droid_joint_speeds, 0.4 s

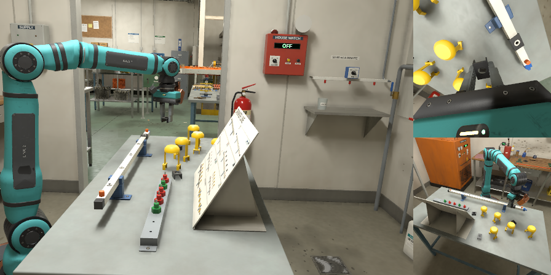R joints -47 -2 98 0 84 -28, 452 422 161, 0 1 -100, -97 25 1, 28. Camera 865 -1007 446, -16 96 -24, 98 17 4

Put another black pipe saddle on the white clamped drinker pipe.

[0.13, -0.41, 0.51, 0.01, -0.10, -0.82, 0.83]
